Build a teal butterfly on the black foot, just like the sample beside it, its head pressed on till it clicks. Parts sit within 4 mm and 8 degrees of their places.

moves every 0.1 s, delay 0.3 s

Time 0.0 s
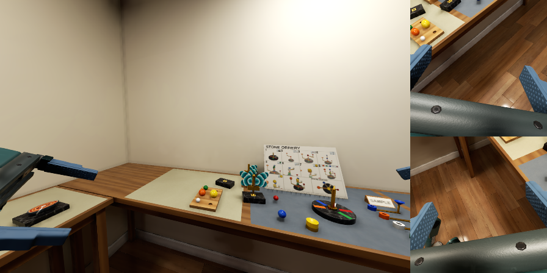C505 R587525306431552550556494583110e629541218 L447530307575543549535537414110e374572262 E495505

hold
E510508
E535527
E568552
E600576
E619591
E622594
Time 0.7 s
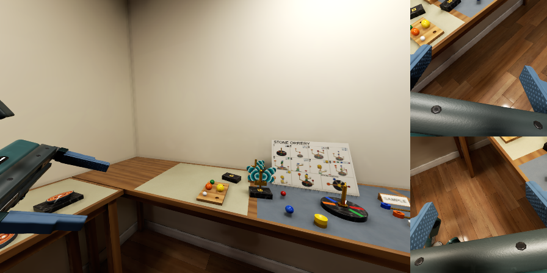C509 R593523298435552556562494578110e628540208 L453529311579543543528537411110e377571272 E500508

E607582
E576558
hold
hold
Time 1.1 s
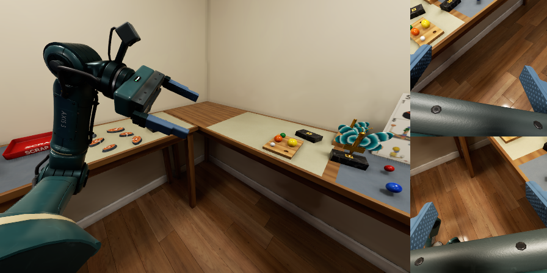C531 R615515247469552580592494539110e603532150 L498520324590543501483537409110e412563325 E528530

hold
hold
hold
hold
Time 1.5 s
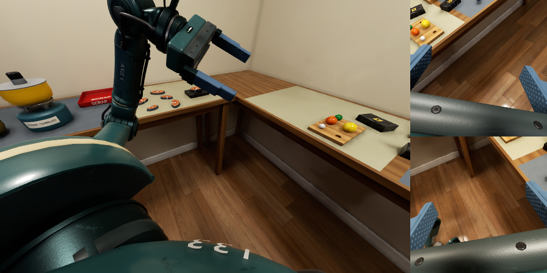C539 R616512225485552584598494521110e586529132 L517517324589543483465537414110e433559342 E539539

hold
R500499500 L500499500
R500495500e500495500 L500495500e500495500
R500489500e500488500 L500489500e500489500
R500483500e499483500 L500483500e500483500
R500479500e501481501 L500479500e501479501
R500476500e503481502 L500476500e502477502
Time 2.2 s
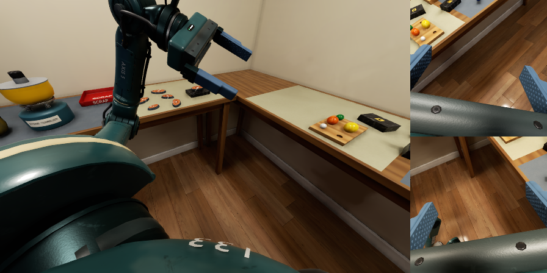C539 R616512224485552584598494520110e585528132 L517517324588543483465537414110e433559342 E539539

R500478500e503482502 L500478500e501479501
R500481500e501481500 L500481500e500481500
R500481500e500480500 L500481500e500481499
R500480500e499479499 L500480500e500480499
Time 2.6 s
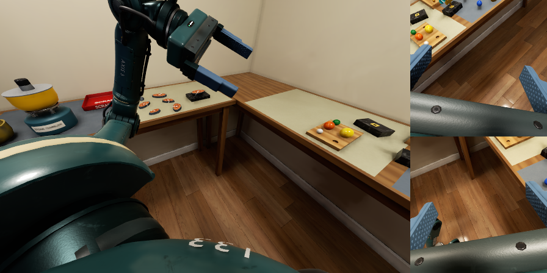C539 R616510224486552584598494520110e586528133 L517515324588543483465537414110e434558342 E539539

R500478500e500477500 L500478500e500478500
R500477500e500478500 L500477500e500477500
R500478500e500478500 L500478500e499478500
R500479500e500479500 L500479500e499479500
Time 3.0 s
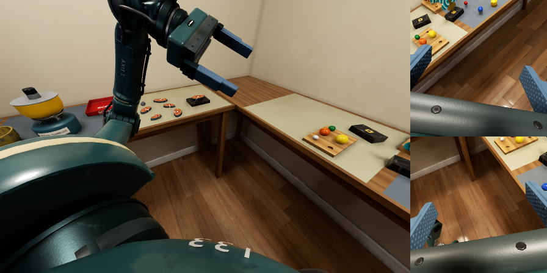C539 R617511224485552584598494520110e586529133 L517516324588543483465537414110e434558342 E539539

R500481500e499480499 L500481500e500481500
R500481500e499480499 L500481500e500481500
R500481500e499480500 L500481500e500481500
R500481500e500481500 L500481500e500481500
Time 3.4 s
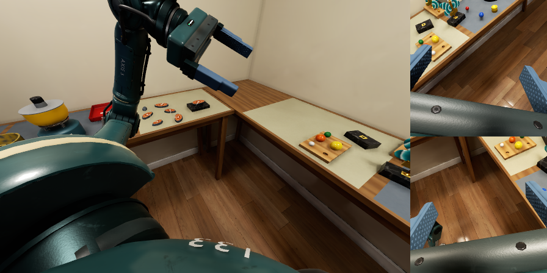C539 R617510224485552584598494520110e586528133 L517515324588543483465537414110e434558342 E539539

R500481500e500481500 L500481500e500481500
R500482500e500481500 L500482500e500482499
R500481500e500480500 L500481500e499481499
R500481500e498479499 L500482500e498481499
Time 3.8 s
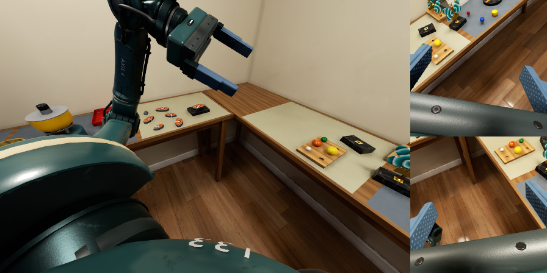C539 R617510224485552584598494520110e586528133 L517515324588543483465537414110e434558343 E539539

R500485500e497481498 L500486500e498485498
R500492500e498488498 L500491500e499491499
R500497500
hold
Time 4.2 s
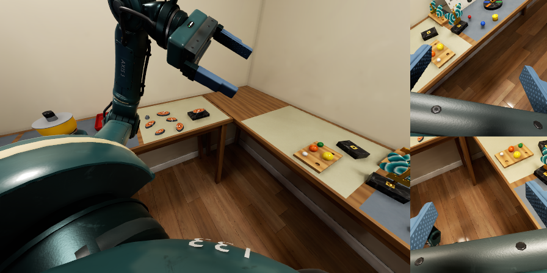C539 R617511224485552584598494520110e586528133 L517516324588543483465537414110e434558342 E539539

hold
hold
hold
B502501497
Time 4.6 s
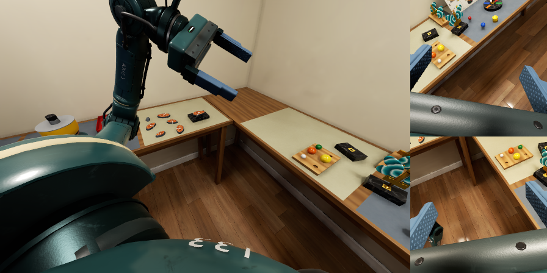C539 R616512224485552584598494520110e585529132 L517517324588543483465537414110e433560342 E539539

B507503490
B514507481
B521510471
B528512462
B534514455
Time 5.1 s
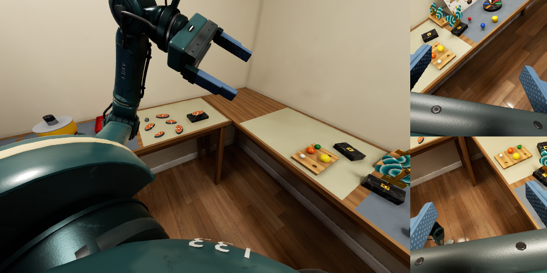C539 R616512224486552584598494520110e585529133 L517517324588543483465537414110e434559342 E539539

B540517448
B545519440
R500500502 B549520434
B552521429
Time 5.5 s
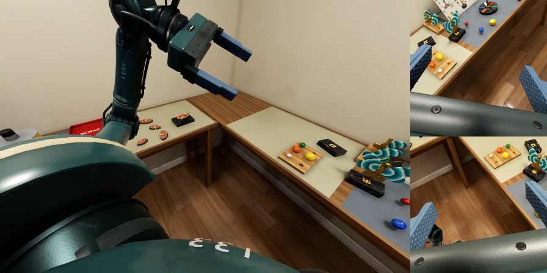C539 R616512224486552584598494520110e585529132 L517517324588543483465537414110e434559342 E539539

B555522426
B558523422
B560524420
B560524419
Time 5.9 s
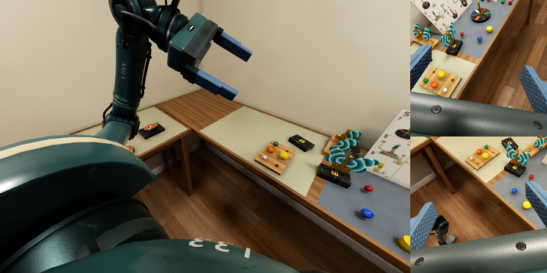C539 R616512224486552584598494520110e585529132 L517517324588543483465537414110e434559342 E539539

B560524420
B559523421
B558523422
B556522425
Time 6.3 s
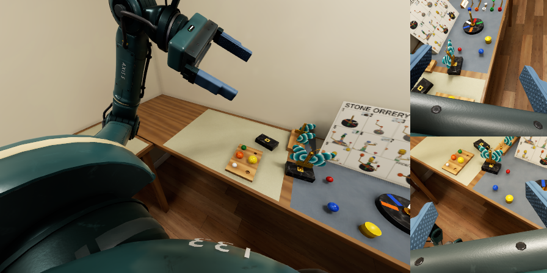C539 R616512224486552584598494520110e585529132 L517517324588543483465537414110e434559342 E539539

B552521430
B548520436
B543518441
B538516448
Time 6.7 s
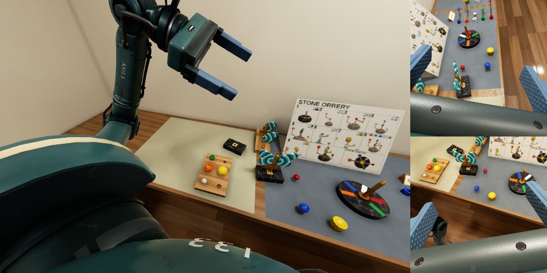C539 R616512224486552584598494520110e585529132 L517517324588543483465537414110e434559342 E539539

B533514456
B527512464
B520509472
B513506481
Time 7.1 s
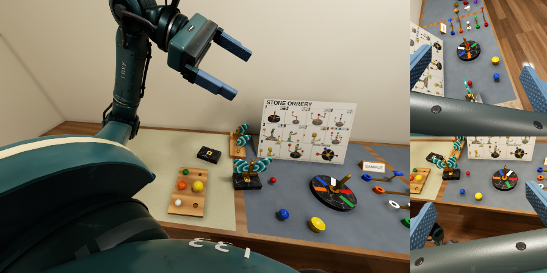C539 R616512224486552584598494520110e585528132 L517517324588543482465537414110e433559342 E539539

B506503491
hold
hold
hold
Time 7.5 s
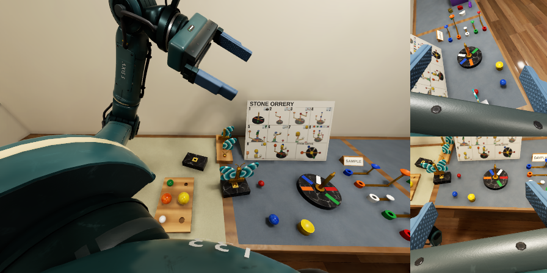C539 R616512224485552584598494520110e585528132 L517517324588543483465537414110e433559342 E539539

hold
L500501502500500500496
L500506507499499502500
L500513515499497504488
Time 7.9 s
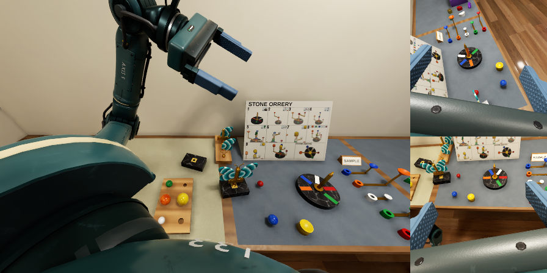C539 R616512224485552584598494520110e585529132 L517517324588543483465537414110e433559342 E539539

L501523527498495506500
L501530536497494508492
L501534540496493510500
L501534541496493510491
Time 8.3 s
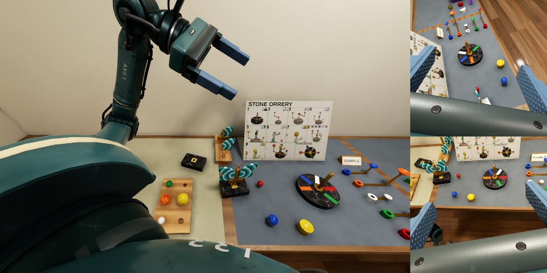C539 R616512224485552584598494520110e585529132 L517520327588546484466535413097e432560341 E539539

L501535541496493510500
L501535541497493510491
L501535541497492510500
L501534541496492510491
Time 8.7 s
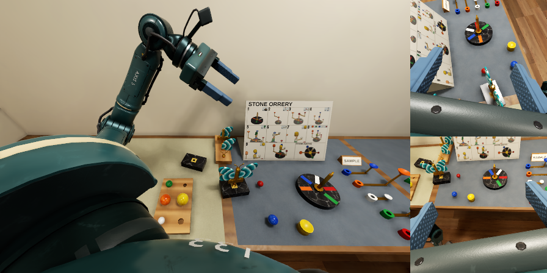C539 R616512224485552584598494520110e585529132 L517534344582556489470525408081e429563339 E539539

L501534540496493510500
L501534540497493510491
L501535540497493510500
L501534540497493510492
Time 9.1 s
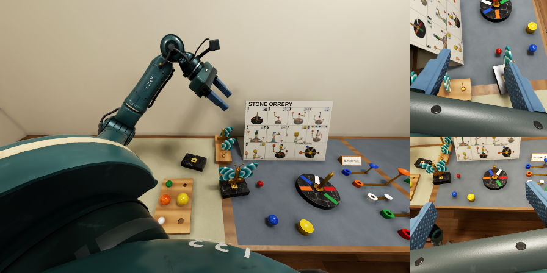C539 R616512224485552584598494520110e585529132 L517550362573568494477516404063e429564339 E539539

L502535538497493510500
L502536536497493509494
L503537533498494508500
L504537529498494507496
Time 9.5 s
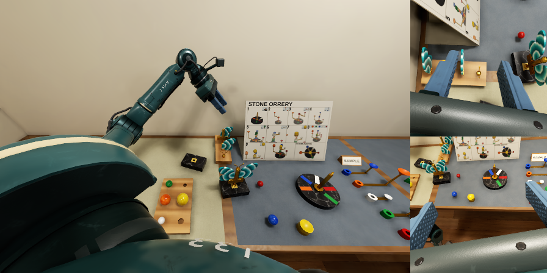C539 R616512224486552584598494520110e585529132 L517565379563578496485507401046e435564341 E539539

L506538523498495506500
L507537518499497504500
L507531510500498502500e512510498
L505522504
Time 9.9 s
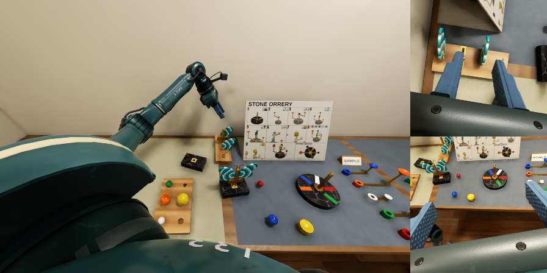C539 R616512224486552584598494520110e585529132 L518582393552585498494501400036e444565343 E539539

L503512500
L501503500
hold
hold
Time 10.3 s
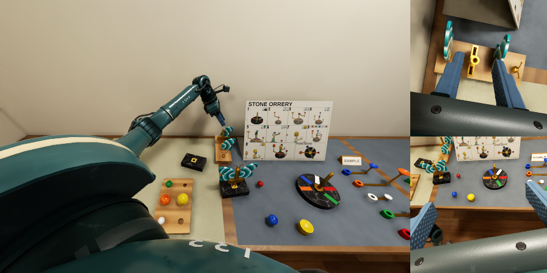C539 R616512224485552584598494520110e585529132 L520595398549587498497500400036e449568343 E539539

hold
L501506500
L502514500500499501500
L505523500
L507528500
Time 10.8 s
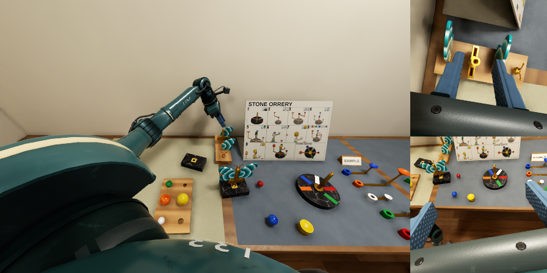C539 R616512224485552584598494520110e585529132 L521596398549587499497500400036e449568342 E539539

L507530500
L505527500500500501490
L505520500
L504513500500500500500
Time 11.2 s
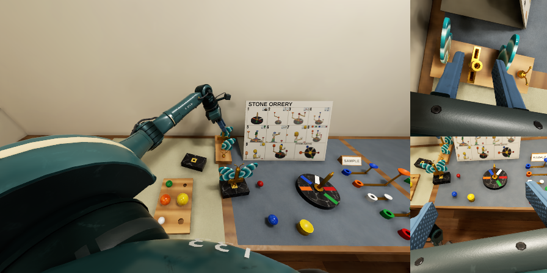C539 R616512224485552584598494520110e585529132 L523605398548588499498500400036e450571341 E539539

L501507500
hold
hold
L500499500500500500474
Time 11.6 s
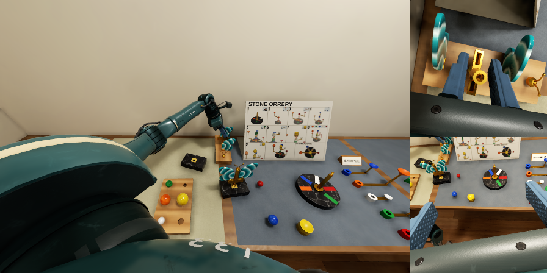C539 R616512224485552584598494520110e585529132 L525614398547588499498500400026e453574340 E539539

hold
hold
hold
hold
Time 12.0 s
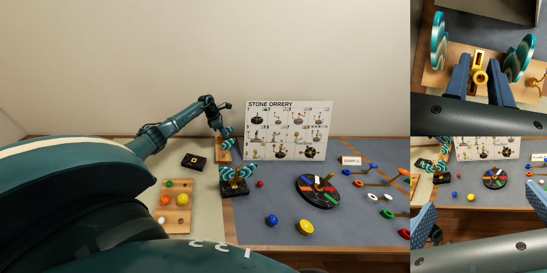C539 R616512224485552584598494520110e585529132 L524615398548588499497500400017e453574340 E539539

hold
L500500497
L500500495
L500500493
L500500493
L500500495
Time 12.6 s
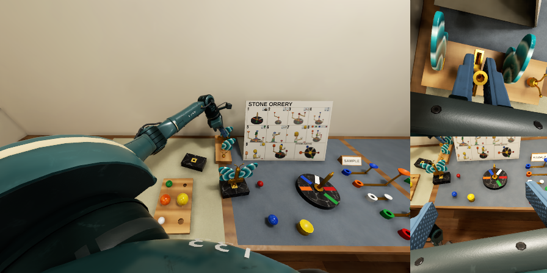C539 R616512224485552584598494520110e585529132 L524615398548588499498500400013e452574340 E539539

hold
hold
L500500493
L499500487
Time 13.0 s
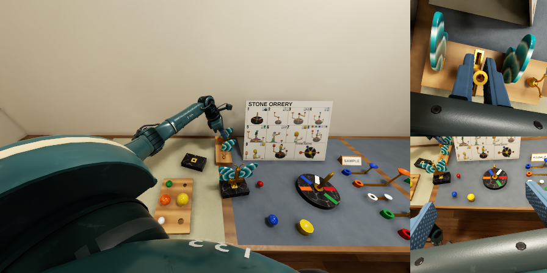C539 R616512224485552584598494520110e585529132 L525615396548588499498500400013e450575339 E539539

L499500485
L499500487
L500500492
hold
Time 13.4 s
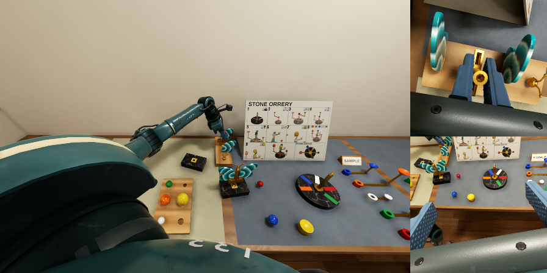C539 R616512224485552584598494520110e585529132 L525615393548588499498500400013e448576339 E539539

hold
L500490499
L499479498
L495467496500501500500
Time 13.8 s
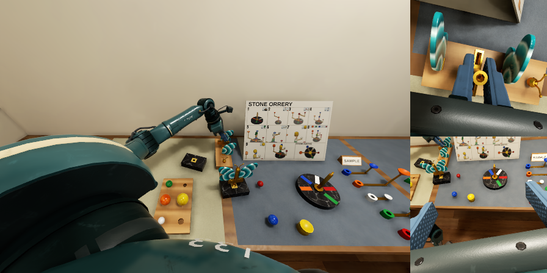C539 R616512224485552584598494520110e585529132 L524615390548588499498500400013e446577338 E539539

L489461490500502500500e489490503
L478464482500504499500e477493498
L467474474500507500500
L461485468499509500500
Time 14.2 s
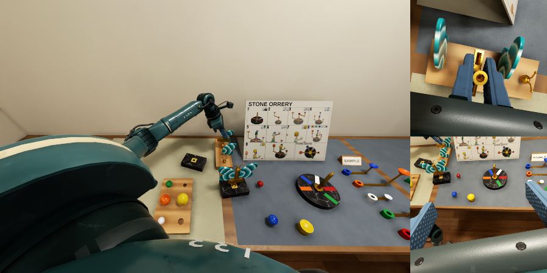C539 R616512224485552584598494520110e585529132 L524607388547588498497500400013e444574339 E539539

L460493466499509500500
L460498466499509500500
L460500467499509500500
L464503470499508499500
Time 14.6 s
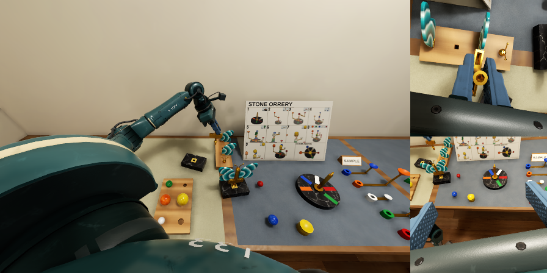C539 R616512224485552584598494520110e585529132 L511595378548588494488500401013e430571336 E539539

L468505473499507499500e457453480
L475508479499506500500e469445486
L484510486e483448492
L492509493500502500500e493466497
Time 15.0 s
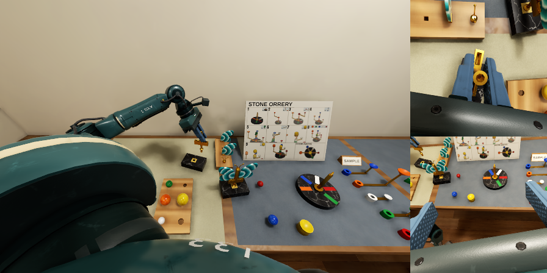C539 R616512224485552584598494520110e585529132 L495595364547587488476500403013e409562327 E539539

Le499486500
hold
L500500500
hold
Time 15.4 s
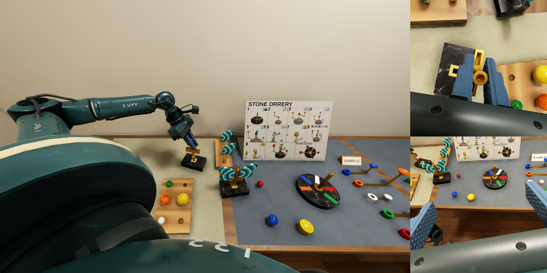C539 R616512224485552584598494520110e585529132 L487599357546587485470499405013e400542323 E539539

L499501504
L499504511
L499509517
L500514518
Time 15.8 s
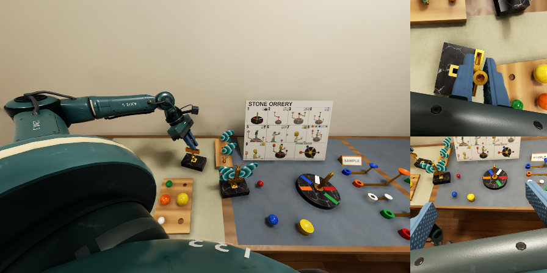C539 R616512224485552584598494520110e585529132 L487599357546587485470499405013e400540323 E539539

L501516513
L500517507
L499514503
L500510501
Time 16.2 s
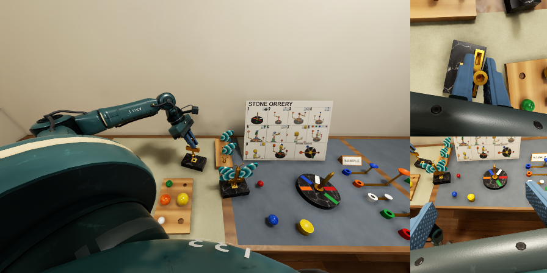C539 R616512224485552584598494520110e585529132 L487602363546587484470499405013e403556324 E539539

L500508500
L500509500
L500510500
L500510500
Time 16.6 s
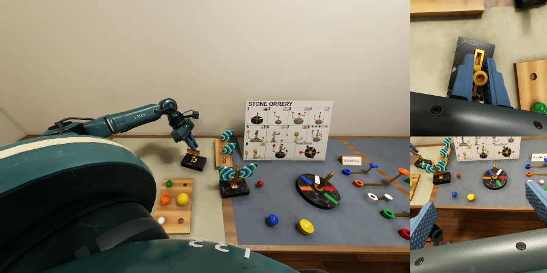C539 R616512224485552584598494520110e585529132 L487608365546587484470499405013e405560324 E539539

L500507499
hold
hold
L500499500500500500514
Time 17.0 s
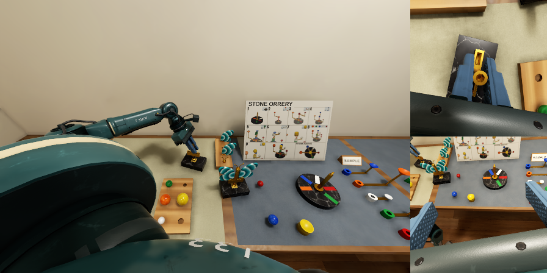C539 R616512224485552584598494520110e585529132 L487613365546587485470499405013e405562324 E539539

hold
hold
hold
hold
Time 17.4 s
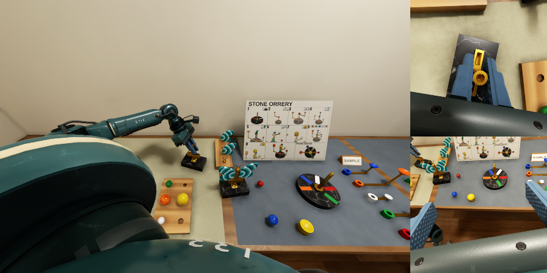C539 R616512224485552584598494520110e585529132 L487614365546587485469500405018e405562324 E539539

L500494500
L500485500
L501472500500500501503
L503461500
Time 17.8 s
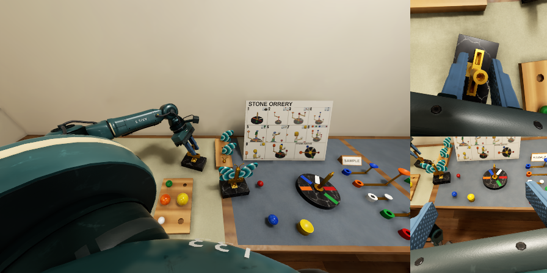C539 R616512224485552584598494520110e585529132 L487613365546587485470500405027e405562324 E539539

L512461503500498502500
L525469507501495504500
L537483510502493507500
L545496512502491509500
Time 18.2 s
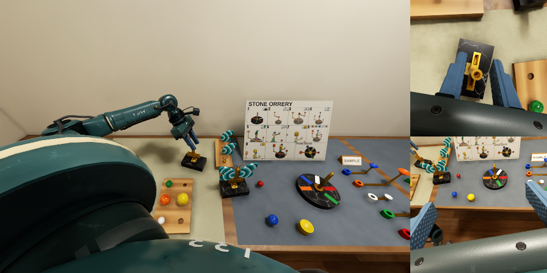C539 R616512224485552584598494520110e585529132 L487602366545588485470499405030e405558325 E539539

L549504513502490509500
L549507513502490509500
L546511512502491509500
L542514511502492508500
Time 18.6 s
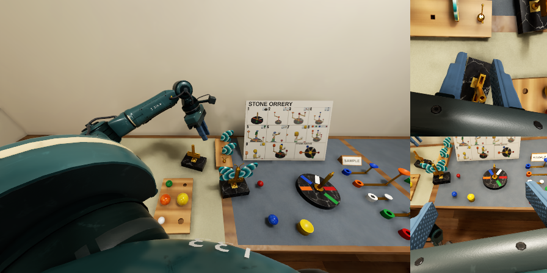C539 R616512224486552584598494520110e585528132 L502594369538592491480499402030e422567334 E539539

L532516509501493506500
L519517506501496504500
L508513503501498502500
hold
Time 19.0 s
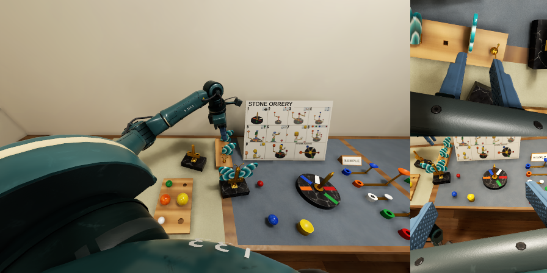C539 R616512224486552584598494520110e585528132 L522598375526597497493499400030e446570341 E539539

L500501500
L500500500
hold
L500506500
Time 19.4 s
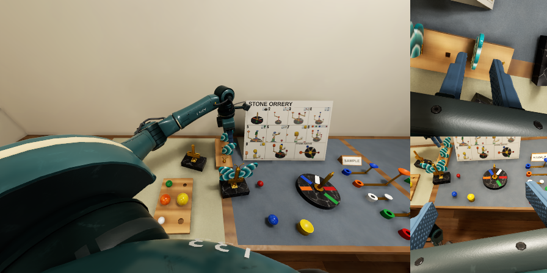C539 R616512224485552584598494520110e585528132 L527603376521598499498500400030e453571342 E539539

L500516500e499509496
L499527500e498513494
L499535501500499499488
L499533501
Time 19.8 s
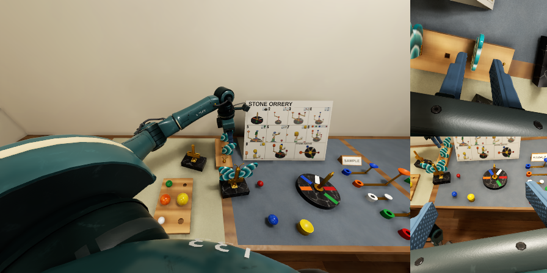C539 R616512224485552584598494520110e585528132 L527605376522598499498500400030e453571342 E539539

L500524500
L500514500
hold
hold
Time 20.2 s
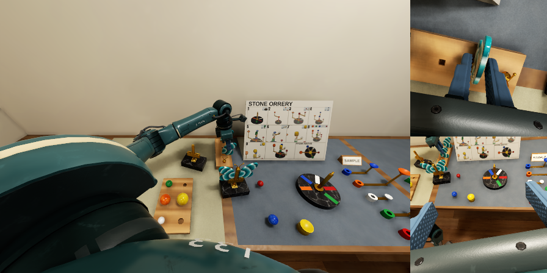C539 R616511224485552584598494520110e586528132 L527619377522597500498500400018e451577339 E539539

L500499500500500500482
hold
hold
hold
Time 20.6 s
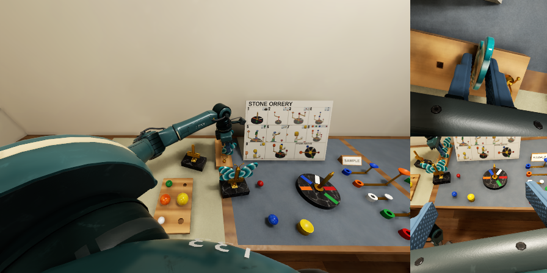C539 R616512224485552584598494520110e586528132 L527621377522597500498500400018e451578338 E539539

hold
hold
L500491500
L499480500500499500500
L495469500500492500500
